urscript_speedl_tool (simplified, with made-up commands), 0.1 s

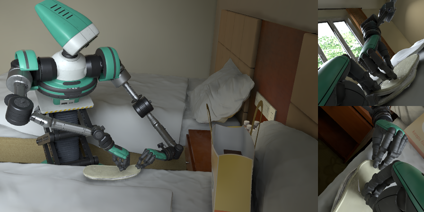R -136 791 1315, 2 100 1, 98 -2 17, 0, tips 16 46 121, 24 51 125, 5 46 122, -10 42 56, -22 41 51. L -55 786 1334, -67 57 -47, 46 82 33, 0, tips 15 -34 124, 24 -46 124, 6 -46 125, -10 -43 56, -22 -42 51. Camera 819, 2 34 94, 100 -5 0

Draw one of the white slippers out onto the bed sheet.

right: speedl(in_tool([0.000, 0.000, 0.000, 0.00, 0.00, 0.00]), a=5)
right: rq_move(255)
right: set_thumb([0.000, 0.000, 0.000])
right: set_index([0.000, 0.000, 0.000])
right: set_middle([0.000, 0.000, 0.000])
right: set_ring([0.000, 0.000, 0.000])
right: set_little([0.000, 0.000, 0.000])
left: speedl(in_tool([0.000, 0.000, 0.000, 0.00, 0.00, 0.00]), a=5)
left: rq_move(255)
left: set_thumb([0.000, 0.000, 0.000])
left: set_index([0.000, 0.000, 0.000])
left: set_middle([0.000, 0.000, 0.000])
left: set_ring([0.000, 0.000, 0.000])
left: set_little([0.000, 0.000, 0.000])
